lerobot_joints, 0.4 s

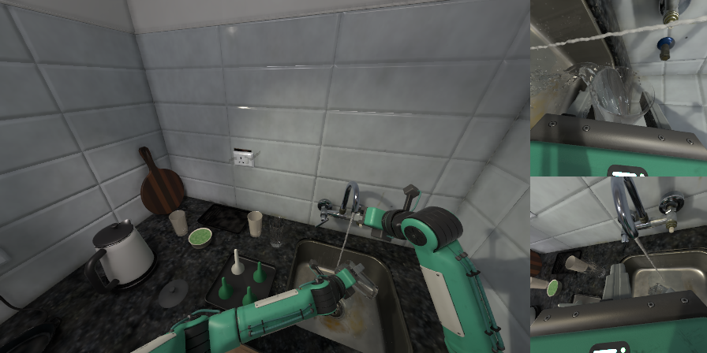R joints 31 26 -9 128 34 -94 39, 607 -236 314, 77 26 -59, 5 -94 -35, 0. L joints 36 -2 -70 79 -11 -30 117, 595 -270 65, 65 -70 -30, -4 -43 90, 69. Torso joints 738. Base. Camera 146 8 697, 87 10 -47, 12 -99 0
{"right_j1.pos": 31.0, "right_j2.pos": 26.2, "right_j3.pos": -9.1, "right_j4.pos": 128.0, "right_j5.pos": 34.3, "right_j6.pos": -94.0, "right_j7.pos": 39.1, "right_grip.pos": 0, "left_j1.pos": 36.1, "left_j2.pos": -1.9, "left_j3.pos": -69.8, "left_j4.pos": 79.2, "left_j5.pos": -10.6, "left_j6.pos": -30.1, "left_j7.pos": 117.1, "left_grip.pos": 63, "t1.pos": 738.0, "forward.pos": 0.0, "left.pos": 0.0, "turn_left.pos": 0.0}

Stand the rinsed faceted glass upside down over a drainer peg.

{"right_j1.pos": 25.2, "right_j2.pos": 25.6, "right_j3.pos": -6.1, "right_j4.pos": 130.5, "right_j5.pos": 36.1, "right_j6.pos": -88.2, "right_j7.pos": 38.0, "right_grip.pos": 36, "left_j1.pos": 33.5, "left_j2.pos": 2.9, "left_j3.pos": -65.6, "left_j4.pos": 88.1, "left_j5.pos": -0.7, "left_j6.pos": -24.8, "left_j7.pos": 123.4, "left_grip.pos": 46, "t1.pos": 737.9, "forward.pos": 0.1, "left.pos": 0.0, "turn_left.pos": 0.0}
